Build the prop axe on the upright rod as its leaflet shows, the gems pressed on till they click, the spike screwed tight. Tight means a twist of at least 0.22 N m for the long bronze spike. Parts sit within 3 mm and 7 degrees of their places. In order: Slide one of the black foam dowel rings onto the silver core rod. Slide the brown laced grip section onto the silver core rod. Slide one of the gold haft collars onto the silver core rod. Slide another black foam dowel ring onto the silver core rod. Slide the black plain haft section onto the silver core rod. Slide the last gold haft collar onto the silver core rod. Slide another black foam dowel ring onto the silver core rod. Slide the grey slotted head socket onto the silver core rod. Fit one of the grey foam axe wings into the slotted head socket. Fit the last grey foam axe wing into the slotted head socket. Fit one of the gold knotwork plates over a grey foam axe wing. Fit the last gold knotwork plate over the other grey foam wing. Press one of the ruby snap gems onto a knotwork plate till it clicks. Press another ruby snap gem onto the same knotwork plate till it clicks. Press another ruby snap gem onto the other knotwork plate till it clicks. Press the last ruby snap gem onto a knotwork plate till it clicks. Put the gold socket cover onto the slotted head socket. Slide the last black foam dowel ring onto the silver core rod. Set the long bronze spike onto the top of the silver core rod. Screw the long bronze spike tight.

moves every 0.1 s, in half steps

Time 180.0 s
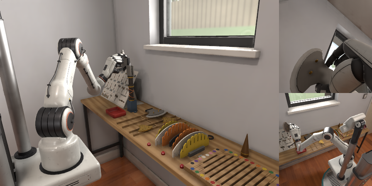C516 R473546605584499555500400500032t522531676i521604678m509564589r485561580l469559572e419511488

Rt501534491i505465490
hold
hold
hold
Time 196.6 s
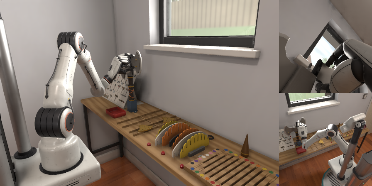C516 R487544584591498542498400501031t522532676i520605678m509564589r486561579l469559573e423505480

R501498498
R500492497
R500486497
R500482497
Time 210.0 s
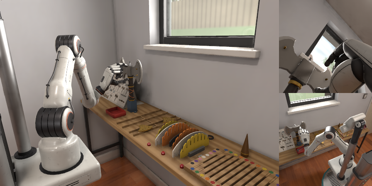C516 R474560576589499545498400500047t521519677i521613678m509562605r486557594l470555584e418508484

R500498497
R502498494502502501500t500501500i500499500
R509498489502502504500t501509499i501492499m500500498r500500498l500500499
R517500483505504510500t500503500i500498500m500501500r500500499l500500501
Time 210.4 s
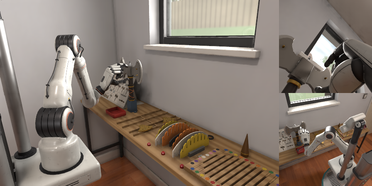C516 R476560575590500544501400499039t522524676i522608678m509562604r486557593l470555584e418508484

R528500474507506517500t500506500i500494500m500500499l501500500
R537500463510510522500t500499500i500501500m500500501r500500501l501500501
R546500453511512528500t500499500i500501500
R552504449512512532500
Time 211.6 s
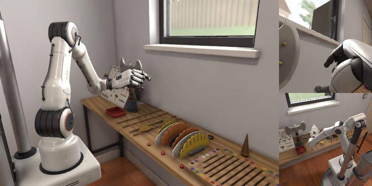C516 R505572545583548528555426461040t521524676i522609678m509562605r486557594l470555585e422495465

R542534457515518529500
R544538459515518529500
R545542460515518529500
R545544463515520529500
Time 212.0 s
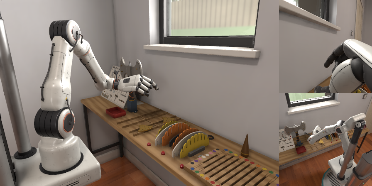C516 R515583536575562523563445445040t521524676i522609678m509562605r486557594l470555585e425494461

R547546464515520529500
R550550469515520529500
R551554475512520529500
R551556483511520528500
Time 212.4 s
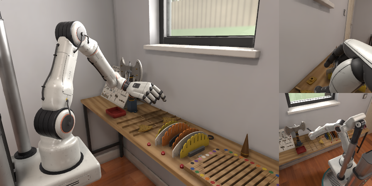C516 R525595530563575520563465430040t521524676i522609678m509562605r486557594l470555585e431495462

R551556493512520529500
R550560506512520529500
R545558521514516530500
R536550531513510527500
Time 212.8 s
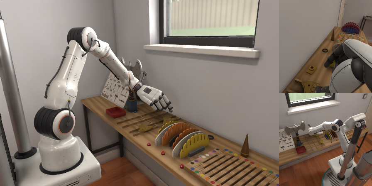C516 R535609533548585521558487419040t521524676i522609678m509562605r486557594l470555585e440501469

R528536538514506523500
R517524536513504516500
R509512523508502509500
R504504511505500507500
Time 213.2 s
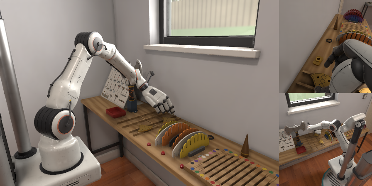C516 R538615540540588525556498417040t521524676i522609678m509562605r486557594l470555585e445506474

hold
hold
hold
hold
R498506499
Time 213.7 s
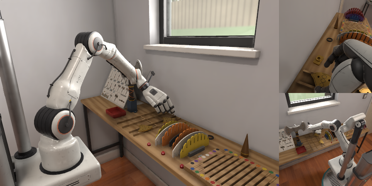C516 R538615541539589526556500417040t521524676i522609678m509562605r486557594l470555585e445506473

R498514499
R500526497
R500534497500498500500
R500534497
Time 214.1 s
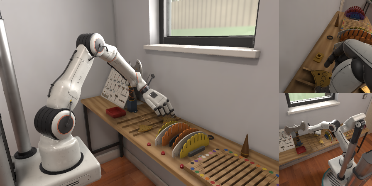C516 R538620541538589526556500417040t521524676i522609678m509562605r486557594l470555585e447508475

R498526499
R498520499
R500514497
R500506497
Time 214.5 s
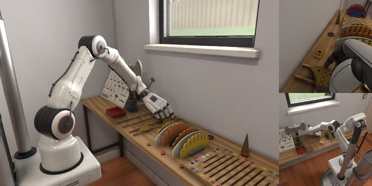C516 R538626541538588526557500418040t521524676i522609678m509562605r486557594l470555585e448510477

hold
Ri499500500
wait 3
R500500497t500506500i500495500
Rt500507500i500494500m500500498r500500498l500500498
Rt500507499i500493499m500500497r500501497l500501497
Rt500508499i501492499m500500496r500501497
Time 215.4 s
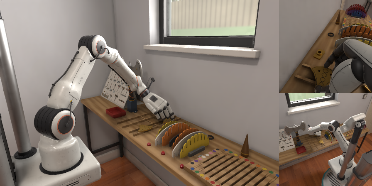C516 R538625541538588526557500418037t522527676i521607678m509562603r486557592l470556583e448509477

Rt500509499i501491499m500500497r500501497l500501498
R498502499t500508499i501492499m500500497r500500497l500500498
Rt499508499i500492499
Rt499509499i500491499m500500498r500500498l501500498
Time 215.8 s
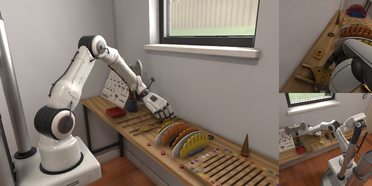C516 R538625541539588526557500418030t522531676i522603678m509562599r486558588l469556580e448509477

R498500496i501490499
Rt500510498i501489498m500500499r499501498
Rt500512498i501488498m500500499l500500499
R498500499
Rt500514497i501486497m500500498r500501499l500500499
R498498499
Rt501516497i502484497r500501499l501501499
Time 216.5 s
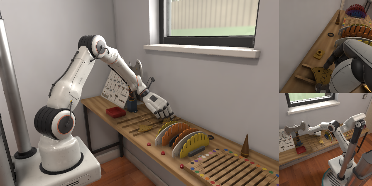C516 R538625541538589526557500418030t522531676i522602678m509562596r486559586l469557578e447509477

R500498497
Rt501518496i502482496m500501499r500500498l501500499
R500496497
Rt501520496i502480496m500500498l500500499
hold
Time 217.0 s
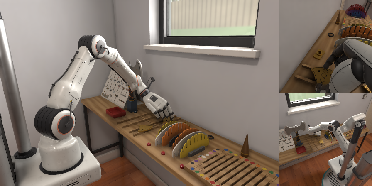C516 R538625541538589526557500418030t522531676i522602678m509563594r486559584l469557576e447509477

R500496497t501522495i502478495r500501499l500501499
R500490497
R500484497t501524494i502477494m500501499r500501498l501500499
R498474499t501525494i502476493m500501498l501500499
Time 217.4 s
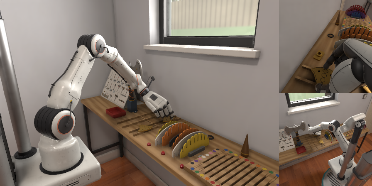C516 R538623541538589526557500418030t522531676i522602678m509563593r486560583l469558575e447508476

R498466499t502526494i503475493
R500470497t502527493i503474493l500501499
R501480498
Rt502529492i503472492m500500499r499501499
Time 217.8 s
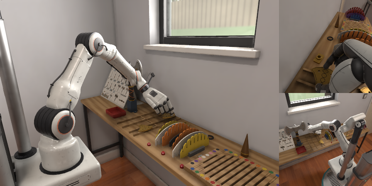C516 R538617541538589526557500418030t522531676i522602678m509563592r486560582l469559574e446506474

hold
Rt502531491i503470491m500500498r500501498l500500499
Rt502532491i503469491
R498496496501500498500
R494492498503500497500
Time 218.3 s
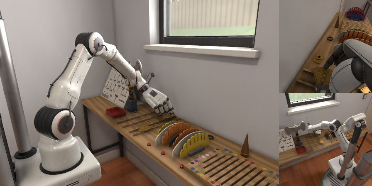C516 R538617541539588527557500418030t521531676i521602678m509563590r486561580l469559573e446506474

R489488498505500494500
R477480496508500488500t503533491m500501499l501500499
R468468494512500484500
R459460496515500479500
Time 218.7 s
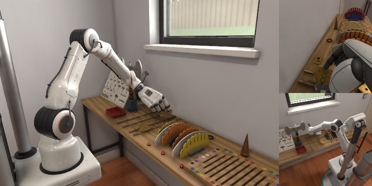C516 R533611541548582533557500418031t522531677i521602678m509564589r486561580l469559572e441502471

R450456497519500474500
R447454497521500473500
R448454500522500471500
R448456502522502471500
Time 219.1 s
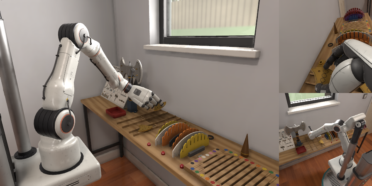C516 R522600542563563545557501418031t522531677i521602678m509564589r486561580l469559572e432497465

R448456502522502471500
R451458505521500473500
R449460507521500470500
R451460511521500470500
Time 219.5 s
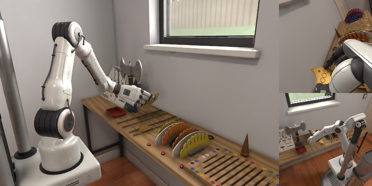C516 R511590544575540553557501418031t522531677i521602678m509564589r486561580l469559572e426495464

R451462513521500470500
R453464515522502471500
R454464516522502471500
R453464520521500470500
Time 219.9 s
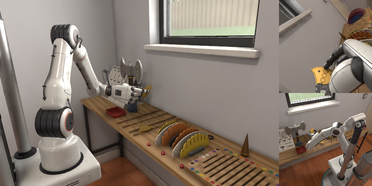C516 R501580548581514557558501418031t522531677i521602678m509564589r486561580l469559572e422498469

R455466525521500470500
R455466527522500469500
R457466532522500469500
R459466536522500469500
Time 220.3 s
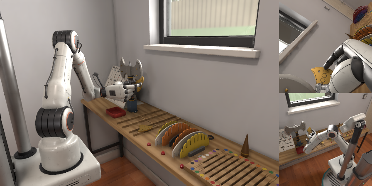C516 R492572554581490558558501419031t522531677i521602678m509564589r486561580l469559572e418503478

R458466540522500469500
R458466546522500469500
R463468550521500470500
R472472547517500475500
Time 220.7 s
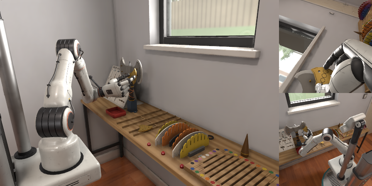C516 R481563565575462554559501419031t522531677i521602678m509564589r486561580l469559572e416513489

R482478542513500479500
R497486531509500487500
R510494516
R510498504
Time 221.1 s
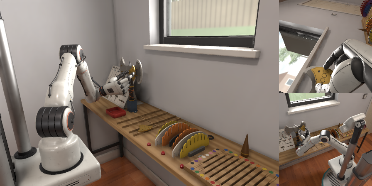C516 R481560571572453551558500419031t522531677i521602678m509564589r486561580l469559572e417519495

R504498498
hold
hold
R504498501500500497500
R510498504502500494500
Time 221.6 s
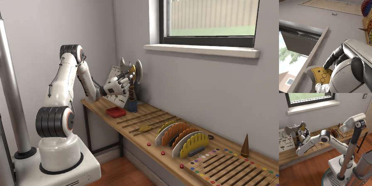C516 R481560571571453552559499419031t522531677i521602678m509564589r486561580l469559572e417520495

R516498506502500494500
R518500507502500494500
R518500507501500496500
R515498507
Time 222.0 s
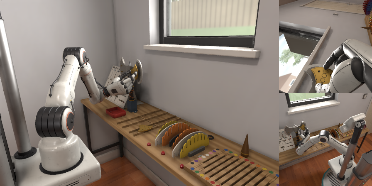C516 R485560573569449551558499419031t522531677i521602678m509564589r486561580l469559572e420523498

R510496506500496500500
R510498504500494500500
R511498499500490500500
R513498498499486502500
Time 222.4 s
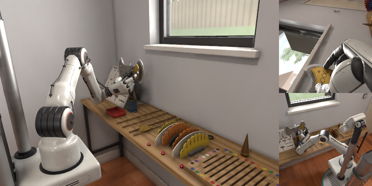C516 R488560575567448554562498422031t522531677i521602678m509564589r486561580l469559572e422522497

R510498498499486502500
R504498498500492500500
R501498498500496500500
hold
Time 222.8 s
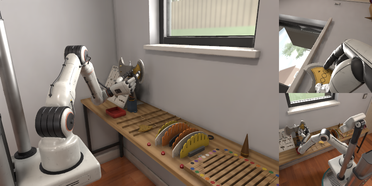C516 R489560576563448558567498426031t522531677i521602678m509564589r486561580l469559572e423520496

R501498496499500502500
hold
hold
Rt502532491
Rt502524494i503477494m500499504r499499502l501499502
